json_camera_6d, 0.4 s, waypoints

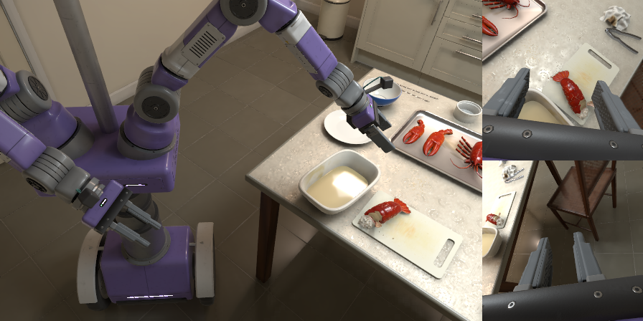R -187 148 745, 79 58 21, -46 78 -42, 30. L 389 -66 987, 72 59 37, -19 68 -71, 82. Camera 930, 0 -69 -72
{"right": {"position": [-0.187, 0.148, 0.745], "rotation": [0.404, -0.234, -0.884, -0.461, 0.783, -0.418], "gripper": 0.030}, "left": {"position": [0.389, -0.066, 0.987], "rotation": [0.670, -0.438, -0.600, -0.187, 0.682, -0.707], "gripper": 0.082}}

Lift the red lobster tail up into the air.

{"right": {"position": [-0.086, 0.130, 0.755], "rotation": [0.522, 0.142, -0.841, -0.505, 0.846, -0.171], "gripper": 0.030}, "left": {"position": [0.450, 0.039, 1.029], "rotation": [0.826, -0.502, -0.255, 0.191, 0.677, -0.711], "gripper": 0.082}}
